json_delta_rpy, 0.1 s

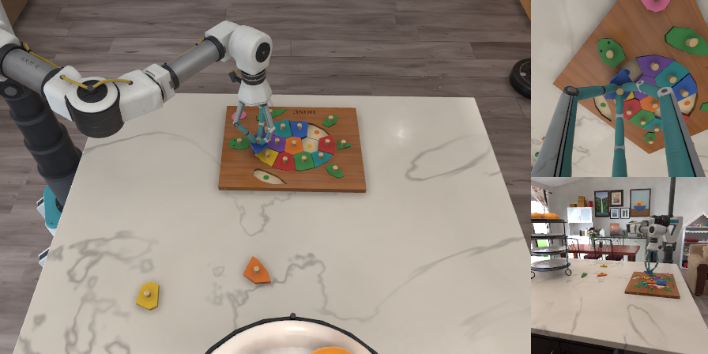R 635 -433 69, 1 -9 -100, 100 -6 1, 8, tips 0 -10 198, 10 6 199, -9 6 199. Base. Camera 391 -1236 1013, 19 57 -80, 95 -32 0

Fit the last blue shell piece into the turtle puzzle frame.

{"arm": {"position": {"x": 0.9, "y": 2.1, "z": -3.4}, "rotation": {"roll": -0.1, "pitch": 0.0, "yaw": -0.9}, "grip": 0.00, "thumb": {"thumb_x": 0.0, "thumb_y": -1.3, "thumb_z": 0.4}, "index": {"index_x": 1.9, "index_y": 0.9, "index_z": 0.5}, "middle": {"middle_x": -1.4, "middle_y": 0.6, "middle_z": 0.5}}}
